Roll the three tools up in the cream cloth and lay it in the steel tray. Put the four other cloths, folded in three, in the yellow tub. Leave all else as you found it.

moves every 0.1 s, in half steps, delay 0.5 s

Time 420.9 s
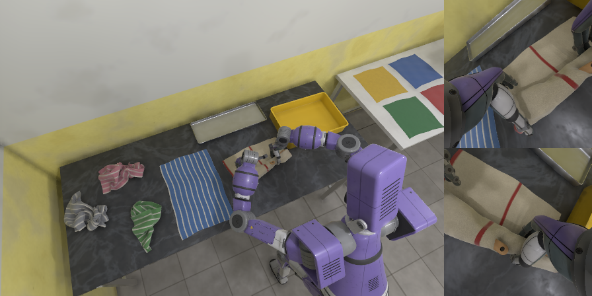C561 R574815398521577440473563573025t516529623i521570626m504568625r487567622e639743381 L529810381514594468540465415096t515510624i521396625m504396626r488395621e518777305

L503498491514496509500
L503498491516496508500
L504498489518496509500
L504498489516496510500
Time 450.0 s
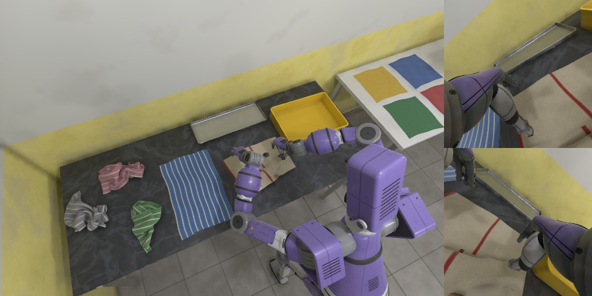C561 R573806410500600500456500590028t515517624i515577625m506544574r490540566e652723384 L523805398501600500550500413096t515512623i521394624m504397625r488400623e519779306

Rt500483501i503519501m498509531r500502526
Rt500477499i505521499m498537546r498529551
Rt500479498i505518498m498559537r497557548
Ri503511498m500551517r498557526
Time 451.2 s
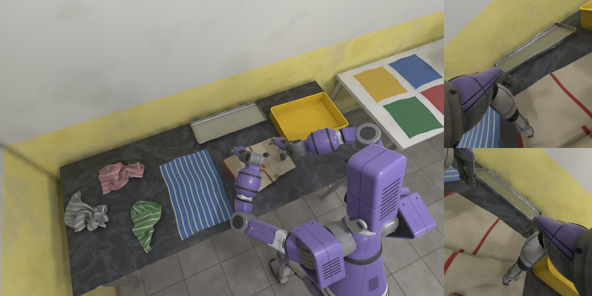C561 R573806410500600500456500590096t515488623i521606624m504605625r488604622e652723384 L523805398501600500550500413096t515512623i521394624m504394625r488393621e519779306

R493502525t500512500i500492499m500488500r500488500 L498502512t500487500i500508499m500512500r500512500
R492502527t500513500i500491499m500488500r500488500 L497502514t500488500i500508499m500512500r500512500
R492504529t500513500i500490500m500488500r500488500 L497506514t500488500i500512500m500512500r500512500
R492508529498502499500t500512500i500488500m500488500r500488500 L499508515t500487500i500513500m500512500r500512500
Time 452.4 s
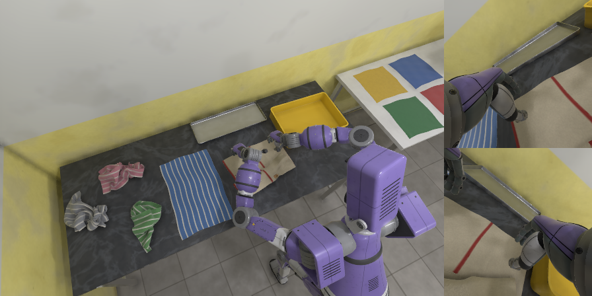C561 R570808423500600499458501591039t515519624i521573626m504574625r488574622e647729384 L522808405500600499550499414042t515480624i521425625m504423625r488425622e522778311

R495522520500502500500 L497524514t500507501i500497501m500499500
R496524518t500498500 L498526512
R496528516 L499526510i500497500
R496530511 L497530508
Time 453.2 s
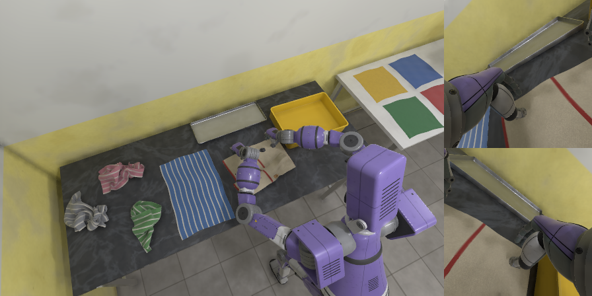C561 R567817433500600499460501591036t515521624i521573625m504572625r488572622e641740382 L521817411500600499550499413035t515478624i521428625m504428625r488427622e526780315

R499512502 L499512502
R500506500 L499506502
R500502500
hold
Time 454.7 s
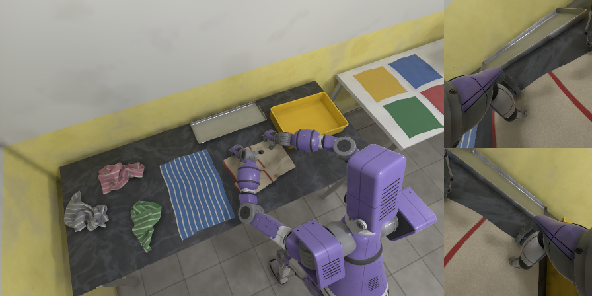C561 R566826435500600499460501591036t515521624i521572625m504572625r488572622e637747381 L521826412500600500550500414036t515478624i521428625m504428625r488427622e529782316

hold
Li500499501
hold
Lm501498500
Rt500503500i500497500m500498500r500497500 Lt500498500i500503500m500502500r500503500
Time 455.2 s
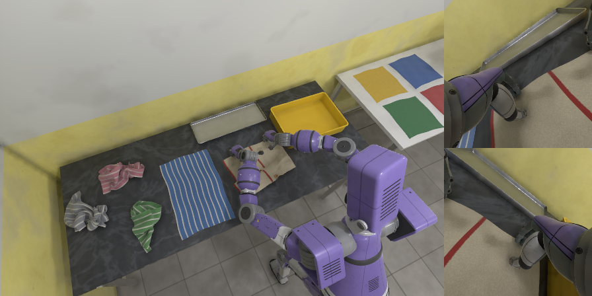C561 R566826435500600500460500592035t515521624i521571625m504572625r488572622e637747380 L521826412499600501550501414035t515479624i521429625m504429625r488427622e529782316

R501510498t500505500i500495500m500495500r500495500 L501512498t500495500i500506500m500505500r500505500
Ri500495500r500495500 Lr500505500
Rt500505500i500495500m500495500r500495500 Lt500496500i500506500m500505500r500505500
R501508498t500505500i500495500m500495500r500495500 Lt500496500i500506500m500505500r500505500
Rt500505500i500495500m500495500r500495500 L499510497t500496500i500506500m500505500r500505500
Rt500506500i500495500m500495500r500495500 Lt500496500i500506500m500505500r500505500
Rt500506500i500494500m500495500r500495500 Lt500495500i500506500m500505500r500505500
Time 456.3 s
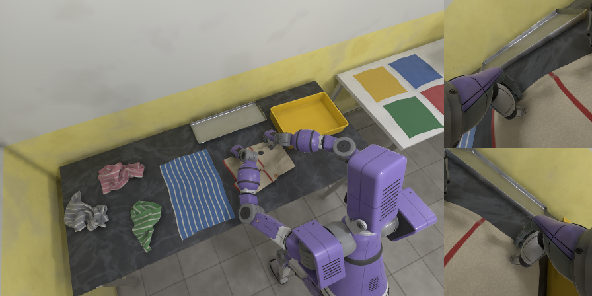C561 R566826435500600500460500591021t515526625i521564626m504562625r488562622e637747381 L521826412500600501550501413019t515472624i521439626m504438625r488438622e529782316

R501510498t500506500i500495500m500495500r500495500 L501510498t500493500i500506499m500505500r500505500
Rt500506500i500494499m500495500r500495500 Lt500493499i500505498m500505500r500505500
Rt501507500i500494499m500495500r500495500 Lt500497499m500505500r500505500
R502510501t501508500i500495499m500496500 Lt500491497i500505498m500501499r500504500
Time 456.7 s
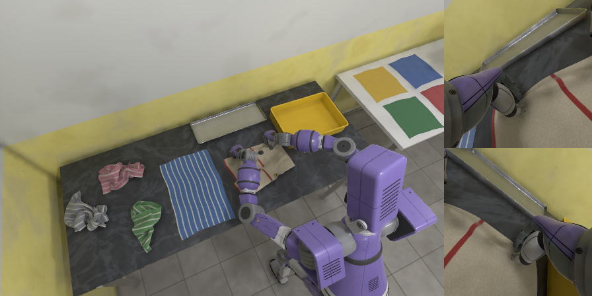C561 R566826435500600499460501591008t515533625i521556625m504555625r488555622e637747381 L521826412500600501550501414007t515468625i521447626m504445625r488444622e529782316

Rt501511497i499495499m500497499 Lt501484495i499509497m500502498
R502510501t502520492i499490496m501494497 Lt502476491i498514494m500503497
Rt503527489i498486494m501492496 L498510499t502475491i498515494
R502508501 Lm501504498
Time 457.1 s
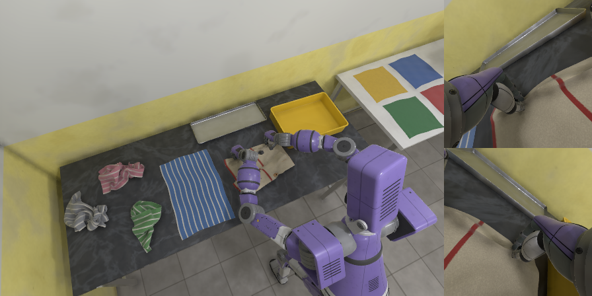C561 R566826435500600499460501591000t514537625i521550625m504550626r488549622e637747381 L521826412500600500550500413000t515465625i521450625m504451625r488450622e529782316

Rt503522490
R500508500t503518492i496492496
hold
R502508501
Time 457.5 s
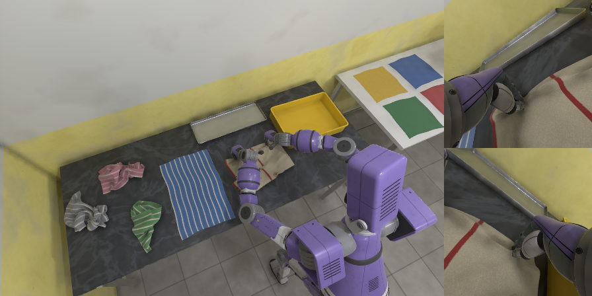C561 R566826435500600499460501591000t514543624i522546624m505548625r488547622e637747381 L521826412500600500550500413000t514463625i517450625m504451624r488453622e529782316

R502510501i499489495 L499512497
hold
hold
hold
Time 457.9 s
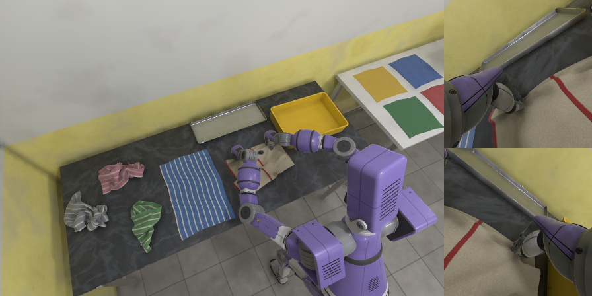C561 R566826435500600499460501591000t512547623i520546624m504547625r488547622e637747381 L521826412500600500550500413000t514463625i517450625m505451624r488453622e529782316

hold
hold
R502508501
L496510499
hold
hold
L499510497
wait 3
R503500499 L499500497
R503488497500498500500 L501488496
R504474495 L505470493
R505462493500498500500 L508454490
R505456487500496500500 L512450483
R509456482 L514450479
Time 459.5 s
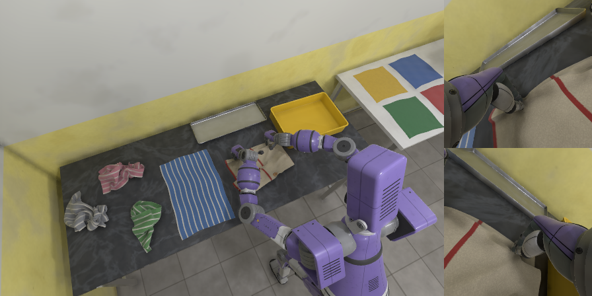C561 R566826435500600499460501591000t513547623i521545624m504548626r488547622e638747381 L521826412500600500550500414000t514462625i517450625m505451625r488453622e529782316

R513460477500496500500 L518454474
R515464476e539480510 L520456469498498499500
R518466473500496500500t502496502i500505502m500502500r500504500e541488510 L522462463
R519470471e536478506 L522466461
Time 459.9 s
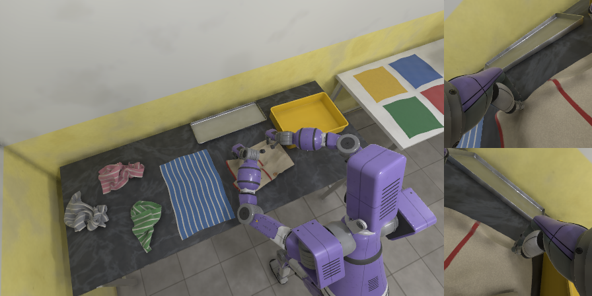C561 R567819433500600500458500591000t513547623i521545624m504548626r488547622e641741383 L523818410500600500550500414000t514462625i517450625m505451625r488453622e527781314

R520474469498496499500t502495501m500502499 L524470457
R521478465498496499500i501503501m500501500 L525474454500498500500
R524486464498496499500t501495501 L528484453
R524492462498496499500t501496500i501502500m499500500 L530494451498498499500
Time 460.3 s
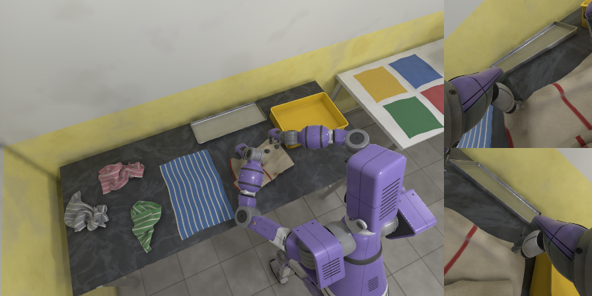C561 R570810428500600500455500590000t513547623i521546624m504549626r488548622e649735385 L527808403500600500551500414000t514462625i517450625m505451625r488453622e524780311

R525498460499496497500m499501500 L530500451496498499500e490506475
R525502460497494497500t500495500 L528504451496498499500
R526504458496494499500t501498500i501503501 L528508451496498499500
R524504457496494499500t501499500 L530510451497498497500
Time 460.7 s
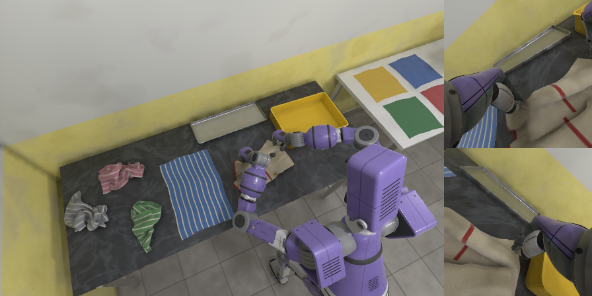C561 R575806420500600500453500588000t513547623i522549625m504551626r488551622e656730385 L532803394500600500552500415000t514462625i517450625m505451625r488453622e521781306

R526504458t501500500i502504502 L530512451497496497500
R524506457496494499500t501499500 L528512451496496499500
R526510458497494497500 L528516453494498498500
R523514459495496496500 L527520454495498496500
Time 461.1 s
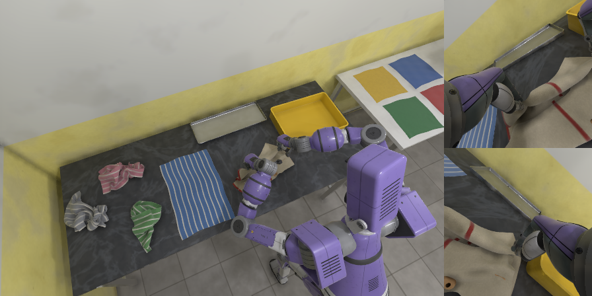C561 R580806412501600499450502586000t511545622i522546624m503552626r488551622e662729386 L538803383500600499553499415000t514462625i517450625m505451625r488453622e520784300

R522520461495496496500m500499500 L526524456495496496500
R522524463495494496500 L526528458
R518524468 L524528464496498499500
R516522474496496499500t499500500 L520526469494498498500
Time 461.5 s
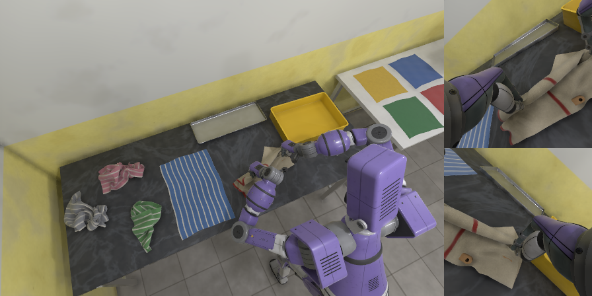C561 R585807403502600497446504584000t512545621i524550625m503552626r488551622e668728386 L544806372502600497555496417000t514462625i517450625m505451625r488453622e520787295

R511518481i499500500e500502500 L513520477
R507514486498498499500m501499499 L510516484t504476490e498502487
R503506492t499501501i499499500 L505508491498500499500e496498492
hold
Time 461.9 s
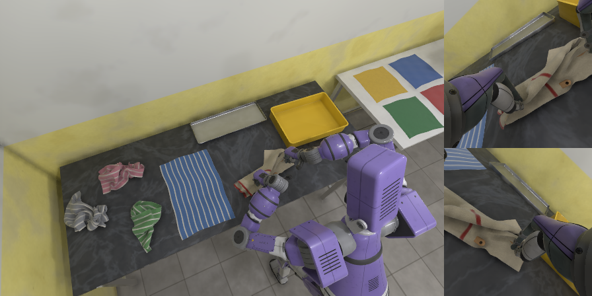C561 R590811395505600494444507582000t513545621i524550626m502551626r488551622e670730386 L550812363504600494557493418000t514462625i517450625m505451625r488453622e521790289

hold
hold
R500500500t500499500
hold
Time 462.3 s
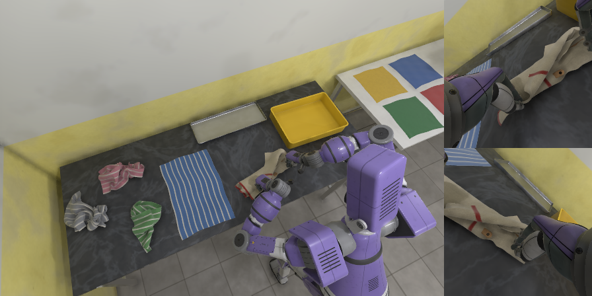C561 R592814391505600493443508581000t512545622i523551626m503552626r488551622e671730386 L552815360505600492557491418000t514462625i517450625m505451625r488453622e521791286

hold
Rt499500499
Ri500498499
R501486504500496500500t499497501i500502500m500502500r500503500
R502466511502492501500t499485503i500513502m499513502r500509500
R503444520505488504500t499474502i501522501m498522500r500520501
R504432525504486506500t501474500i501523500m500522499r500521500
R505426527504484506500t501484500i499516499
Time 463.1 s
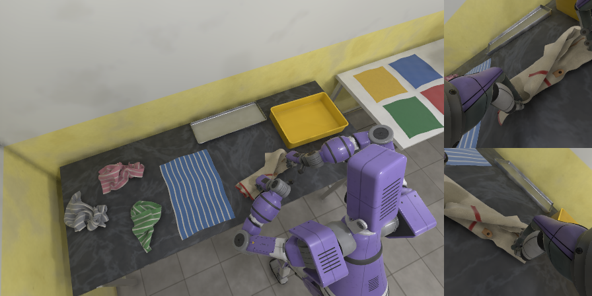C561 R592814391505600493443509581000t512545622i523550626m503552626r488551622e671731386 L552815360505600492557491418000t514462625i517450625m505451625r488453622e521791286

R506426525505482504500t502493500i498508499m502506499r500509499
R505434523505484504500r500504500
R503446520503488503500t501500500
R502468513501492503500t501501500
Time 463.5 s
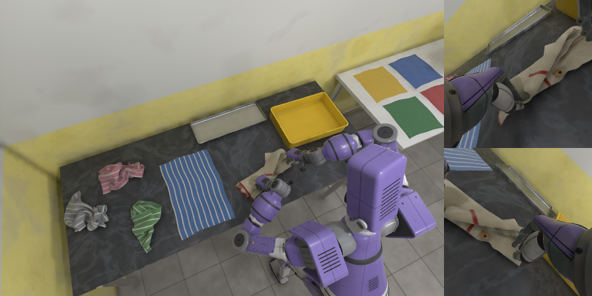C561 R592806394504600496437506578026t511526624i524566627m502568627r488566622e676724384 L552815360505600492557491418000t514462625i517450625m505451625r488453622e521791286

R501486504
Ri499500500
Rt501500500m500499500
hold
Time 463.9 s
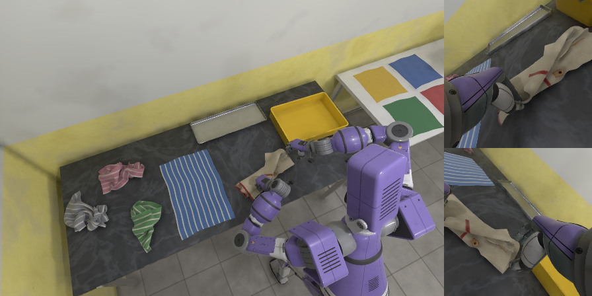C561 R593791400501600499428501570047t513515624i522578626m504578625r488578622e683718382 L552815360505600492557491418000t514462625i517450625m505451625r488453622e521791286

hold
R498502495497502501500
R493504489490506503500e494494500
R490508481483508507500e491498501
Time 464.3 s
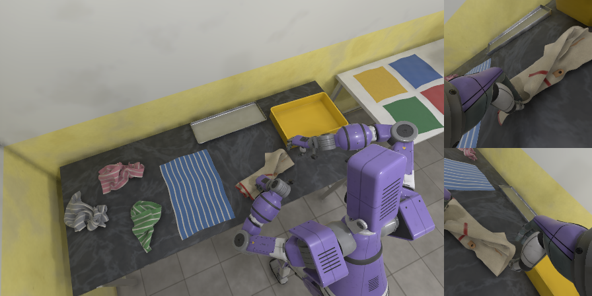C561 R593788401500600500427500568046t514516624i521578626m504577625r488578622e684717381 L552815360505600492557491418000t514462625i517450625m505451625r488453622e521791286

R483508475477510511500e493502502
R480506467470514513500e497508503
R476506460463518514500e490506503
R471502456456522516500e490504503
R464500451449528518500e490512505
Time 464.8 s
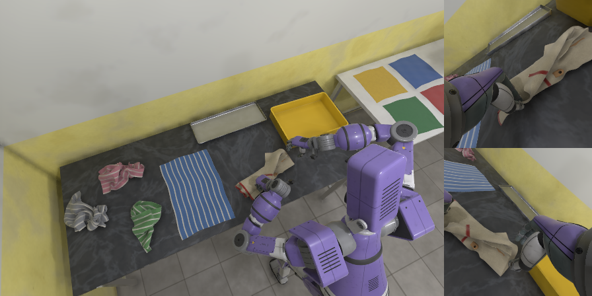C561 R592789398498600493429503570046t515516624i521578626m504577625r488578622e683717382 L552815360505600492557491418000t514462625i517450625m505451625r488453622e521791287

R459494449445532518500e487516506
R454490450438536520500e483516505
R451480453433540521500e485512507 L500500500
R447474458429544519500e485512505
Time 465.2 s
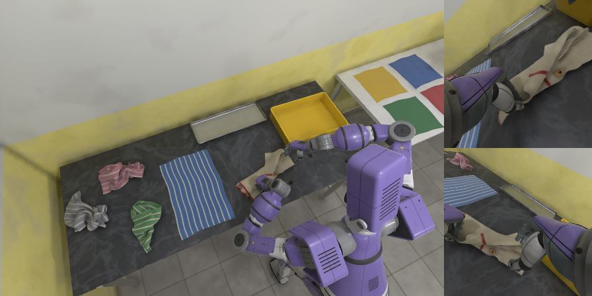C561 R586790389484594468438516577046t515516624i521578626m504577625r488578622e681718382 L552815360505600492557491418000t514462625i517450625m505451625r488453622e521791287

R444468467423550519500e485514505
R440460478417554519500e485516505
R441460492414556516500e481522506
R440458506410560514500e479520505
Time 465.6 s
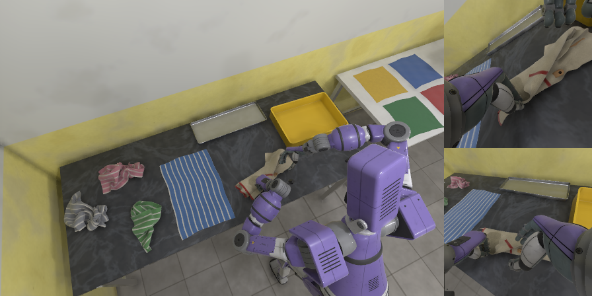C561 R575786378460568439454543578046t515516624i521578626m504577625r488578622e678721383 L552815360505600492557491418000t514462625i517450625m505451625r488453622e521791286

R443462524407564511500e483520505
R447468541405566511500e483524505
R455476554402566512500e482524504
R461482569402570512500e480524503
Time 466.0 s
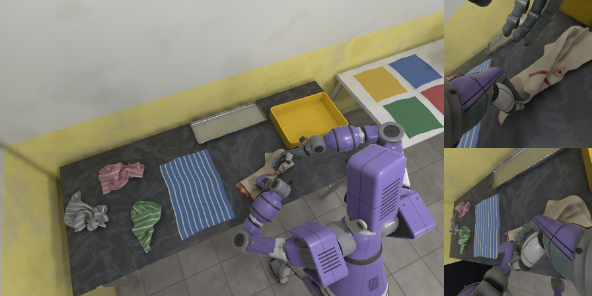C561 R561777373427520434473579554046t515516624i521578626m504577625r488578622e674724385 L552815360505600492557491418000t514462625i517450625m505451625r488453622e521791287

R468490582405570511500
R478498586409568510500
R489508590411568511500e487526502
R499516587418568511500e485528501
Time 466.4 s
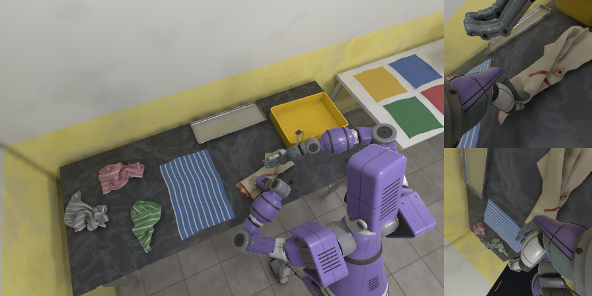C561 R549768382405479477478598501046t515516624i521578626m504577625r488578622e670729386 L552815360505600492557491418000t514462625i517450625m505451625r488453622e521791286

R511530582421564506500e489528500
R518536574424562505500e487526500
R526544564425560503500e492528499
R532550554425558501500e492526499
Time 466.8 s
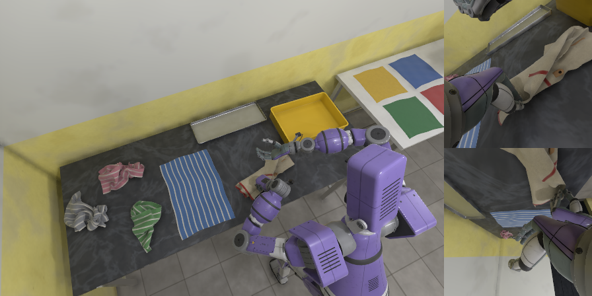C561 R545767403413478544457578454046t515516624i521578626m504577625r488578622e666734386 L552815360505600492557491418000t514462625i517450625m505451625r488453622e521791287

R535552538429552498500e492522499
R539552527427550495500e494520498
R541548517429548496500e494516498
R540540508434544495500e496512499
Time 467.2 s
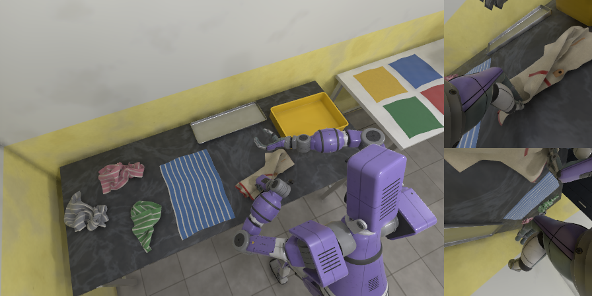C561 R550776421444512582429544445046t515516624i521578626m504577625r488578622e664740386 L552815360505600492557491418000t514462625i517450625m505451625r488453622e521791287

R539532499436540494500e496508499
R535522491438534495500
R532514488442530496500
R528506487448528498500
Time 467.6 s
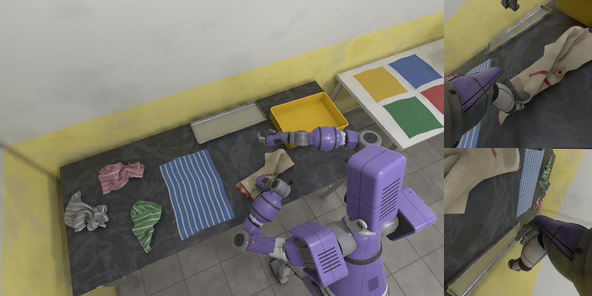C561 R559789427476557578411520458046t515516624i521578626m504577625r488578622e663744386 L552815360505600492557491418000t514462625i517450625m505451625r488453622e521791286

R524498485451524500500
R520492486458518500500
R516490485462516499500
R514488486468512499500e499494502
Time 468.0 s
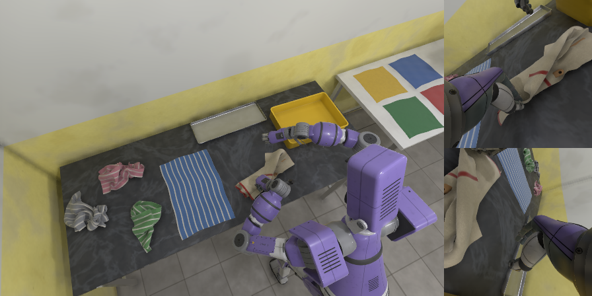C561 R568795425495587549403507477046t515516624i521578626m504577625r488578622e662745386 L552815360505600492557491418000t514462625i517450625m505451625r488453622e521791286

R510488489472510501500e499492502
R507488492478508501500
R505490493485504501500
R502496494491502501500
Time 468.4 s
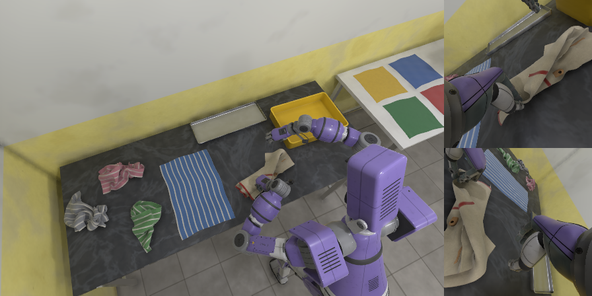C561 R572794420500598518400502491046t515516624i521578626m504577625r488578622e663746386 L552815360505600492557491418000t514462625i517450625m505451625r488453622e521791286

R501498498
hold
hold
R500500500
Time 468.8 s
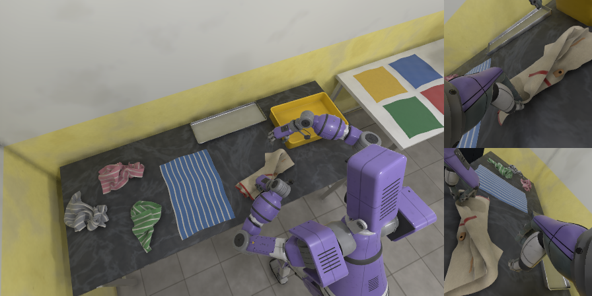C561 R574792418500600502400500496046t515516624i521578626m504577625r488578622e663745386 L552815360505600492557491418000t514462625i517450625m505451625r488453622e521791286

R500502500
R500510500
R498524499
R496540499
R496554501501498498500
R496562501
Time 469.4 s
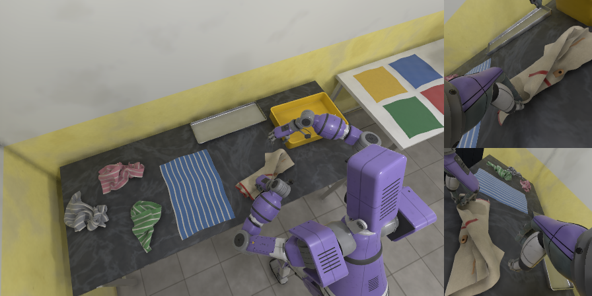C561 R574792417500600500400500496046t515516624i521578626m504577625r488578622e663745386 L552815360505600492557491418000t514462625i517450625m505451625r488453622e521791286

R494568498500498500500
R494570498500498500500e483530494
R494570500500498500500
R496562501500498500500
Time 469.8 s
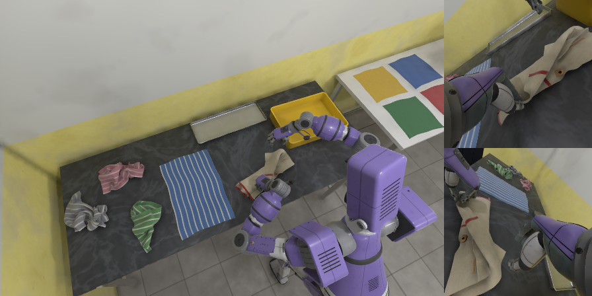C561 R574798417500600500400500496046t515516624i521578626m504577625r488578622e662749385 L552815360505600492557491418000t514462625i517450625m505451625r488453622e521791286

R496556501
R496542501503498499500
R496532499
R498516499
